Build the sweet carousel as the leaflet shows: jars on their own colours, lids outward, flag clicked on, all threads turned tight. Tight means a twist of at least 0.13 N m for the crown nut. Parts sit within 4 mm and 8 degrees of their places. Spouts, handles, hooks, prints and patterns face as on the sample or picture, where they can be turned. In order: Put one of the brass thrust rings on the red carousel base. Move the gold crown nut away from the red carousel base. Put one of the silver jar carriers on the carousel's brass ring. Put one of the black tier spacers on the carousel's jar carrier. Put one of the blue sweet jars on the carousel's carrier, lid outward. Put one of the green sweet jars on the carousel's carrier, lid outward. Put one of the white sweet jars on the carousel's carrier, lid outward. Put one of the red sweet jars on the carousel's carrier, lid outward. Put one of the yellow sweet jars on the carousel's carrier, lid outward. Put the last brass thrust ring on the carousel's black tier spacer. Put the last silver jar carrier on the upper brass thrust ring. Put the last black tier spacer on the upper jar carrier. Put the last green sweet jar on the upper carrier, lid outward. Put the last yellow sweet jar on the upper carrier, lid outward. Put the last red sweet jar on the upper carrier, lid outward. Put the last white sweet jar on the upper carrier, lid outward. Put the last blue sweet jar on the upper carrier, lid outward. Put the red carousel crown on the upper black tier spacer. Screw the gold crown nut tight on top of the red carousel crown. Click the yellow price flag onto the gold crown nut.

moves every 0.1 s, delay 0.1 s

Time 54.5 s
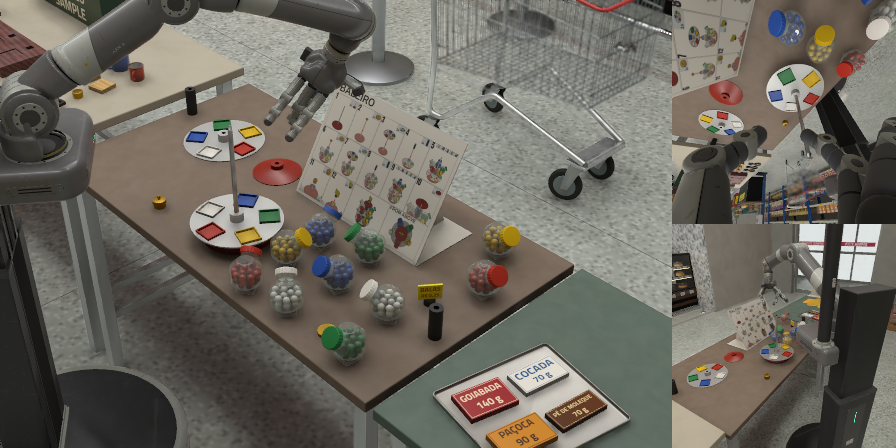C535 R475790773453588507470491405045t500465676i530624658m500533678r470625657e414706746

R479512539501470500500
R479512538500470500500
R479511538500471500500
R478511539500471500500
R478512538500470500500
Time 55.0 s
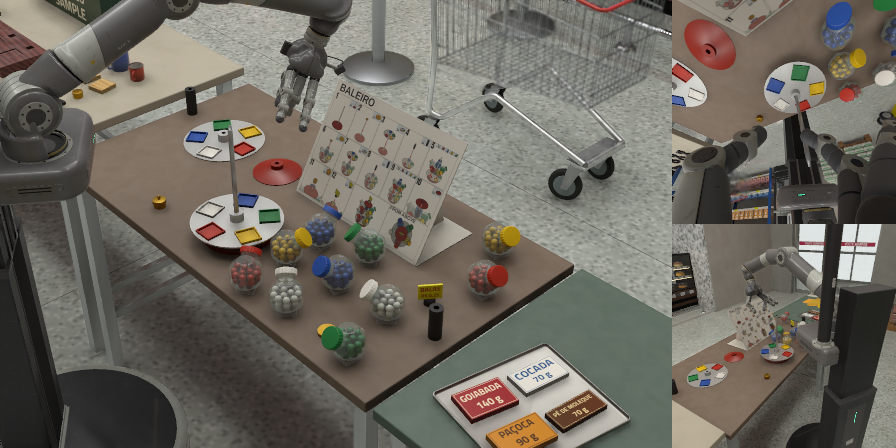C535 R463797794456588480528493404045t500465676i530624658m500533678r470625657e409710763

R478512538500470500500
R478512538500470500500
R477512538500470500500
R478512537500471500500
R478511537501471500500e484504522
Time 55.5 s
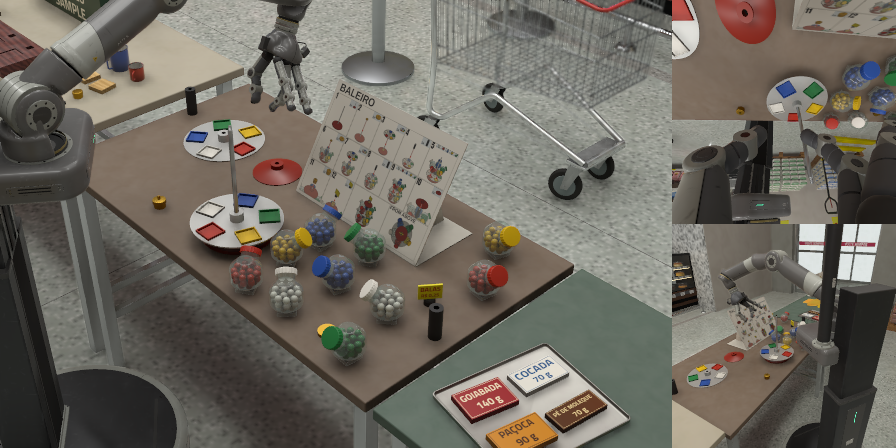C535 R452803812472588461573493432045t500465676i530624658m500533678r470625657e402713776

R477512538501470500500
R477512537500470500500
R477512537500471500500
R477512537500471501500
R478511535500470500500
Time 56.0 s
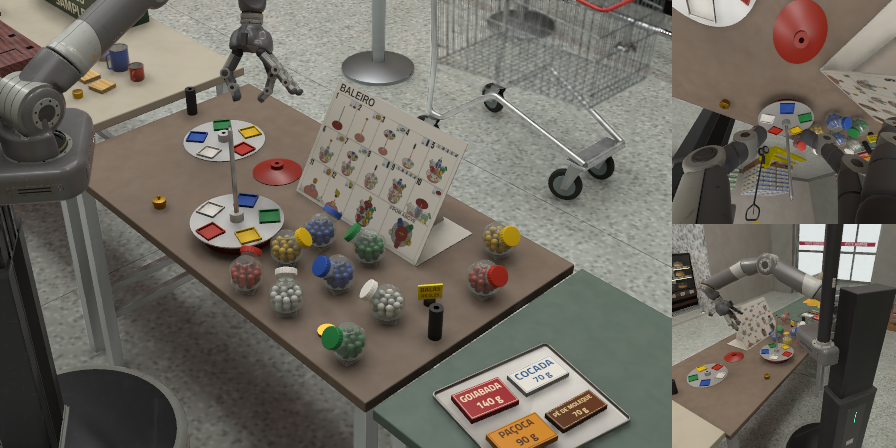C535 R440810833497588452598494483045t500465676i530624658m500533678r470625657e391715789

R478511536501470500500
R477511536501470500500
R477512535500470500500
R477512535500470500500
R478512536500471500500
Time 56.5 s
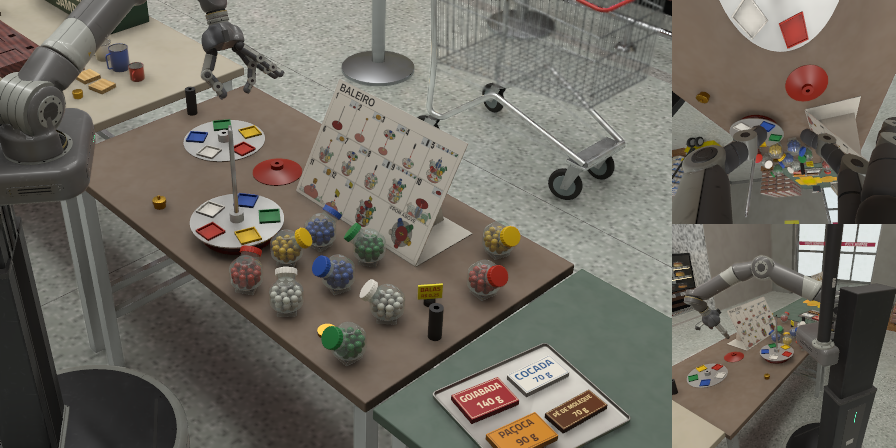C535 R427817856526587459589495545045t500465676i530624658m500533678r470625657e377717799

R478512535500470500500e487502507
R478512535501470500500
R478511535501470500500
R479511534500470500500
R479511535500470500500
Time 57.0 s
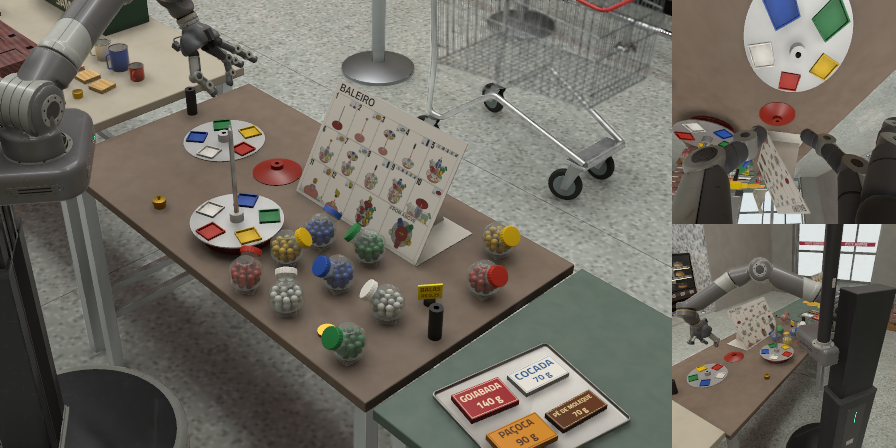C535 R415824876544587479549496587045t500465676i530624658m500533678r470625657e370719804

R479512535501470500500
R479512534501471500500
R480511534500470500500
R480512534500470500500
R481512534501470500500
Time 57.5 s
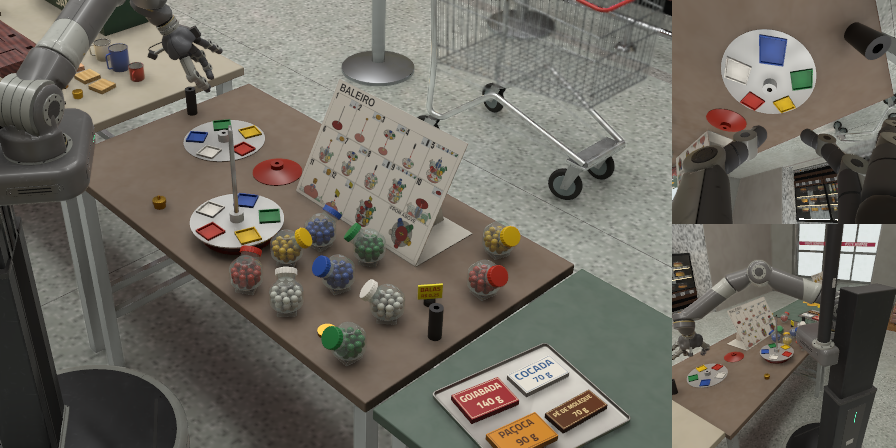C535 R404830896548587506493497600045t500465676i530624658m500533678r470625657e366722806

R481512534501470501500
R481511534501470500500e509513502
R481511535501470500500
R483511533501472500500
R486510529501475500500
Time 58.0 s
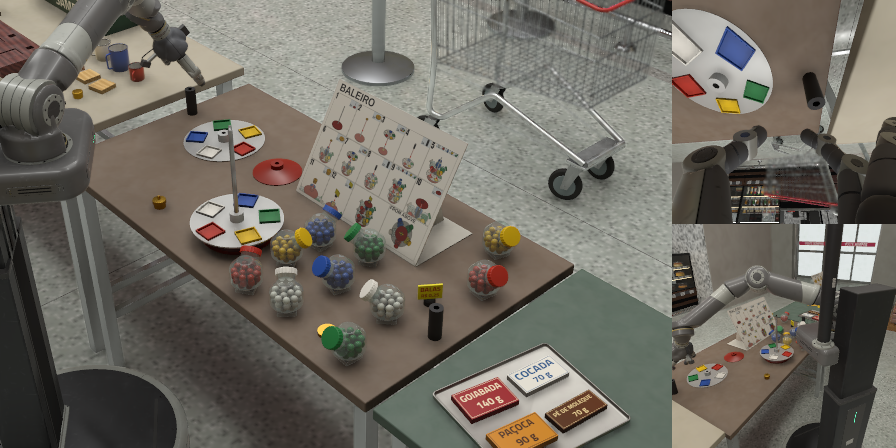C535 R393837915539587529444497583045t500465676i530624658m500533678r470625657e369728808

R490507522501481501500
R495504514501488501500
R499502506501494500500
hold
R501500500
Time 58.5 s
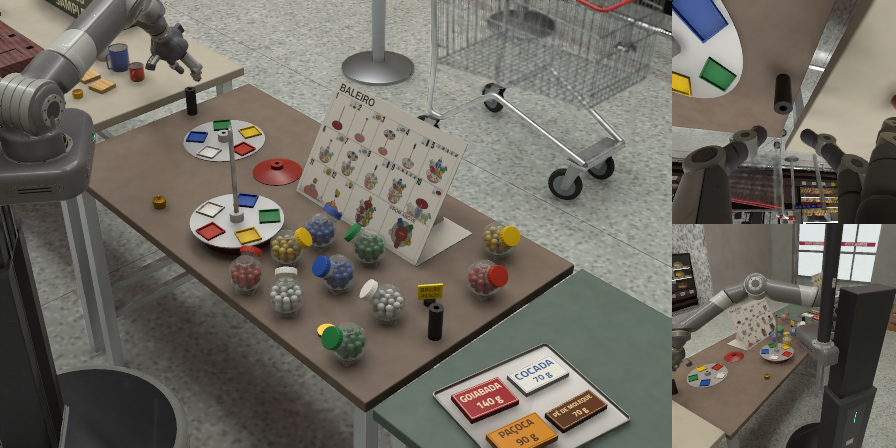C535 R387840926528587540421497561045t500465676i530624658m500533678r470625657e371736809

hold
hold
R500500499
hold
hold
R500504499
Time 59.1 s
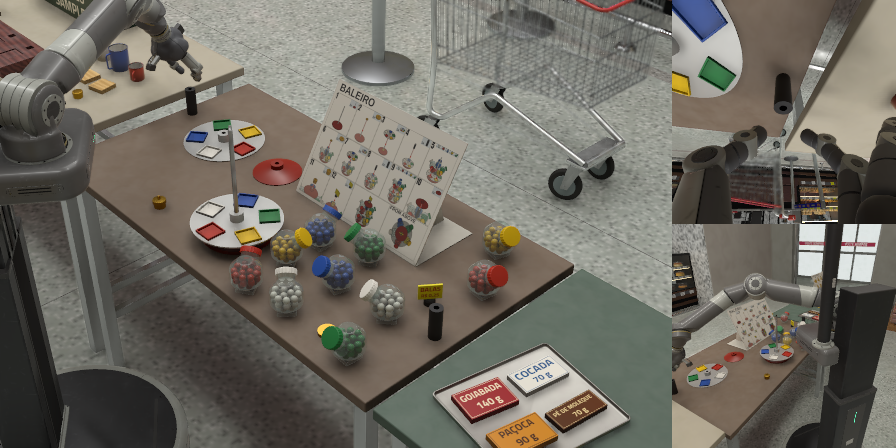C535 R388840926528587540421497561045t500465676i530624658m500533678r470625657e371736809

R499509499
R499517499
R499523499
R499526499
R499525500
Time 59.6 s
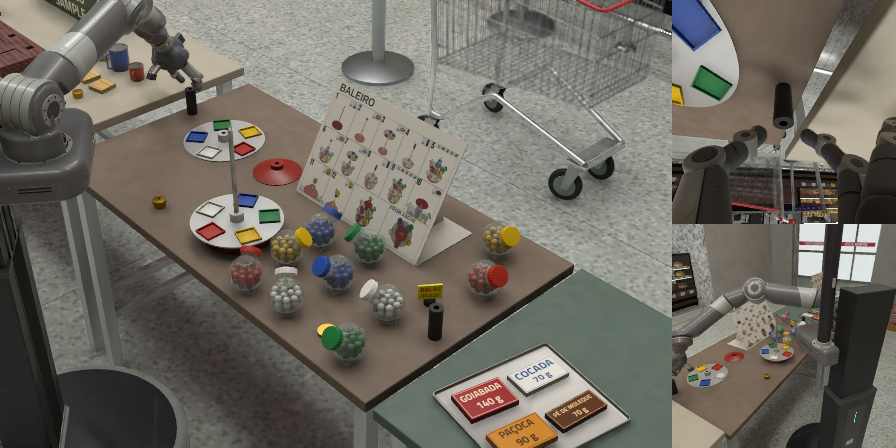C535 R387849925528587540421497562045t500465676i530624658m500533678r470625657e371740810

R500519500
R500511500
R500504500
hold
hold
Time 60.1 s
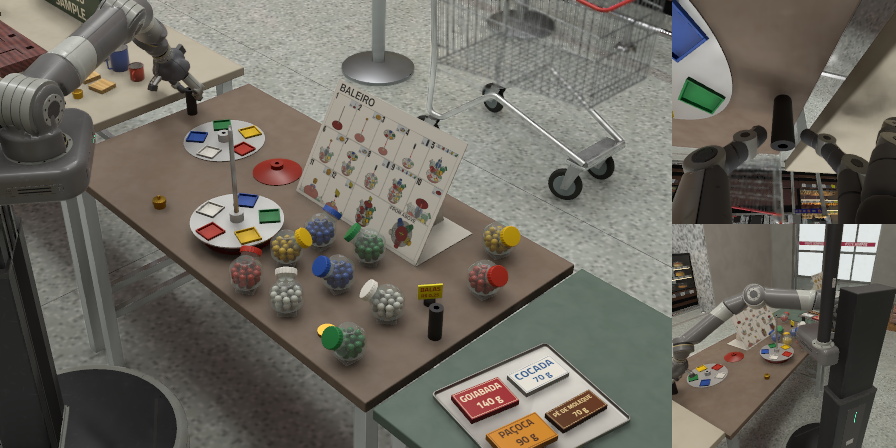C535 R387856925528587540421497562045t500465676i530624658m500533678r470625657e369747812

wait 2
Rt500505500i500501499m500495500
hold
Rt500505500m500495500
Rt500505500m500495500
Rt500505500m500495500
Rt500505500m500495500
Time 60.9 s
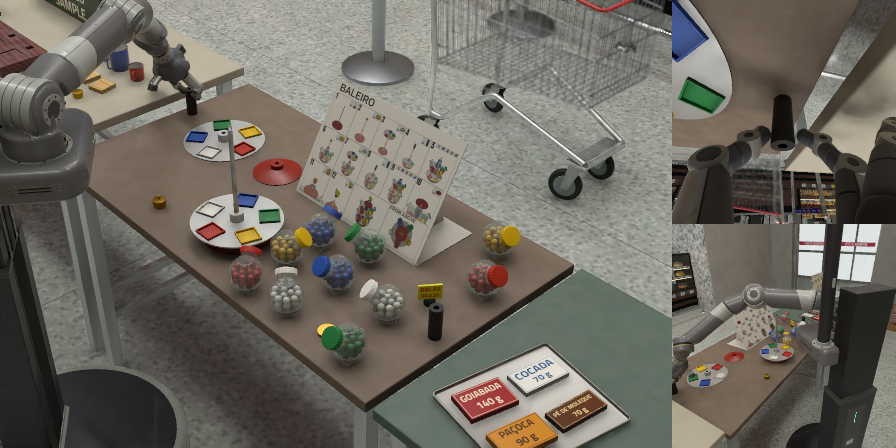C535 R387856925528587540421497562033t500470676i530623658m500527678r470625657e369747811

Rt500499500m500495500
Rt500504499i500500499m500492498r500498502
R500500499t500510497i500497503m500485494r500493506
Rt500516494i500494505m500479491
R500496500t500515495i500492506m500480492r500492506
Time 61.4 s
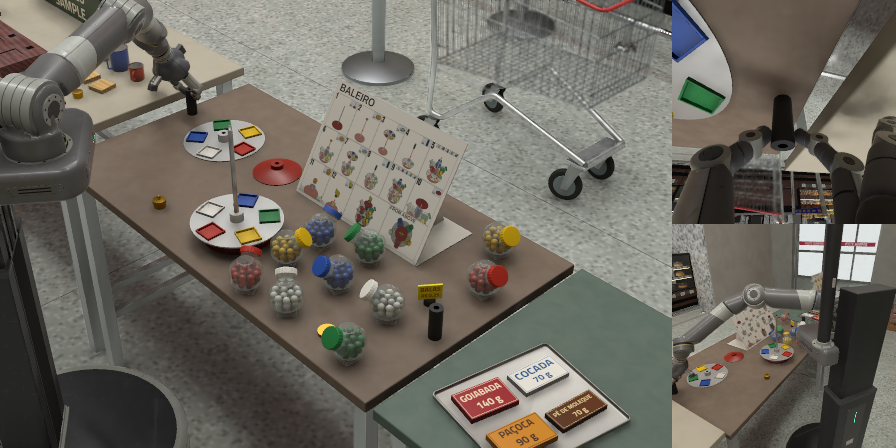C535 R387856925528587540421497562026t500472676i530620661m500522678r470621660e369747811

R500491500t500516495i500492506m500480492r500492506
R502483494500501500500t500515495i500492506m500479492r500492506
R505477485500504500500i500492505r500492505
R508473473500508500500i500495503r500492505e510461488
R511473461499511500500r500492505e509454484
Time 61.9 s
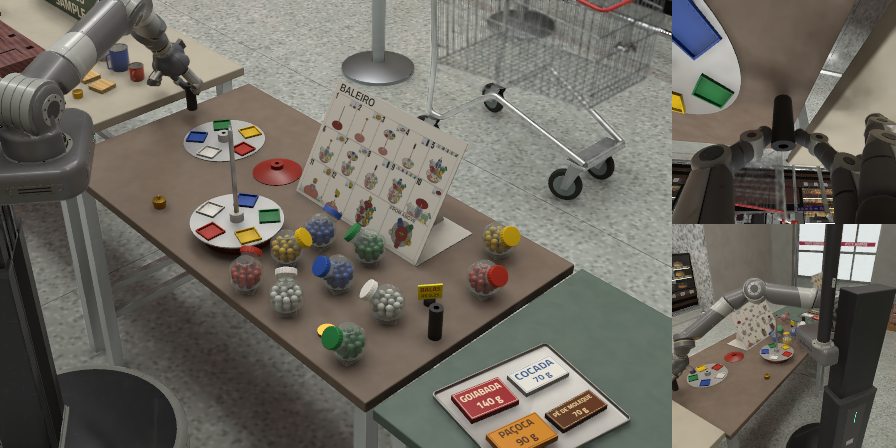C535 R388850922529587540423496564026t500473675i530609670m500522678r470610668e371739810

R514473453499513500500i500496502r500492505e505450481
R514472449499515500500i500495503r500493504
R515472448499516500500
R515472449499516501500i500496502
R516472448499515501500
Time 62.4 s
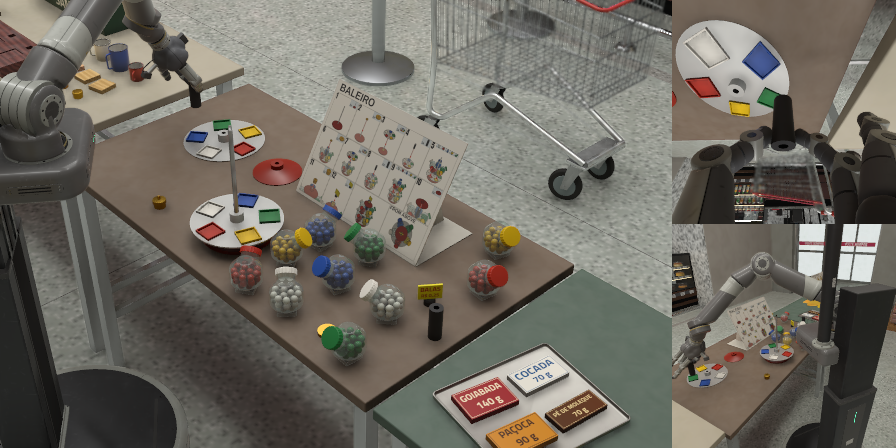C535 R396833894539587531443496582026t500473675i530602674m500522678r470599675e373707796

R515472448499515500500r500498501
R515472449499516500500i500498501
R515472449499516500500
R516473449498515500500e498471470
R516472449498515500500e498473469
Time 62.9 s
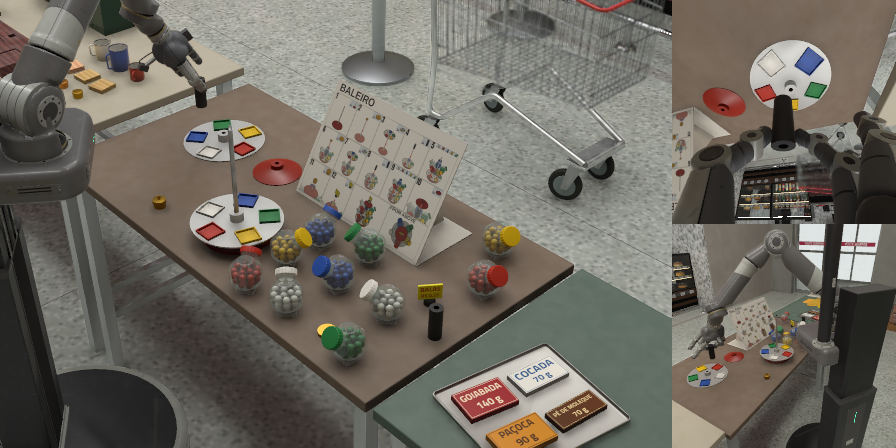C535 R405818865545587519469495595026t500473675i530598675m500522678r470597676e371687779

R516472449499516500500
R515472449499516500500
R515472449499515500500
R516472449499515500500
R516472449499516500500
